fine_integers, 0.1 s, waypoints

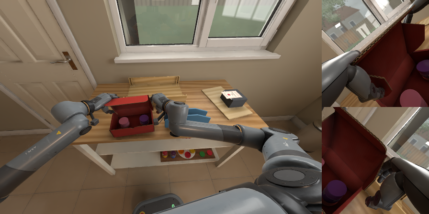R 554 -84 135, 45 10 -89, 85 25 46, 48, tips 17 15 124, 26 79 124, 6 79 125, -15 79 121. L 592 135 147, 37 -26 -89, -72 53 -45, 44, tips 17 -19 123, 27 -82 124, 6 -77 124, -15 -75 121. Base. Camera 126 -19 565, 69 -16 -71, -22 -97 0
55440,-8442,13526,16830,22254,5150,4760,1665,1472,12366,2647,7897,12449,560,7867,12479,-1547,7911,12097,59156,13471,14742,-12899,25529,-5988,4360,1682,-1923,12339,2677,-8209,12441,560,-7657,12431,-1507,-7468,12099,0,0,0

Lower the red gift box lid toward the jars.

55170,-7834,12878,16560,22536,5006,3173,1671,1476,12374,2583,6884,12370,560,7887,12496,-1548,7923,12098,59141,13306,12714,-12938,25375,-5544,4315,1698,-1782,12338,2677,-7957,12446,560,-7768,12430,-1547,-7514,12095,-5,0,6
